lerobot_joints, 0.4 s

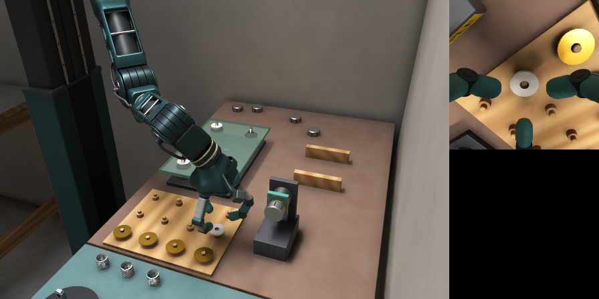R joints 44 34 67 36 -83 116, 496 -310 52, 0 0 -100, -93 -37 0, 48, tips 0 -33 136, 28 16 136, -28 16 137. Torso joints 744. Base. Camera 762 -924 619, -32 80 -51, 94 35 -3
{"j1.pos": 43.8, "j2.pos": 34.5, "j3.pos": 66.6, "j4.pos": 36.0, "j5.pos": -83.3, "j6.pos": 116.2, "grip.pos": 33, "thumb_x.pos": 0.0, "thumb_y.pos": -32.8, "thumb_z.pos": 136.3, "index_x.pos": 27.8, "index_y.pos": 16.0, "index_z.pos": 136.4, "middle_x.pos": -27.8, "middle_y.pos": 16.0, "middle_z.pos": 136.9, "t1.pos": 744.4, "forward.pos": 0.0, "left.pos": 0.0, "turn_left.pos": 0.0}

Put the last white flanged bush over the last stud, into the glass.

{"j1.pos": 43.8, "j2.pos": 34.6, "j3.pos": 60.6, "j4.pos": 36.5, "j5.pos": -78.6, "j6.pos": 112.6, "grip.pos": 24, "thumb_x.pos": 0.0, "thumb_y.pos": -25.6, "thumb_z.pos": 136.4, "index_x.pos": 21.7, "index_y.pos": 12.9, "index_z.pos": 136.4, "middle_x.pos": -21.7, "middle_y.pos": 12.6, "middle_z.pos": 136.4, "t1.pos": 744.4, "forward.pos": 0.0, "left.pos": 0.0, "turn_left.pos": 0.0}
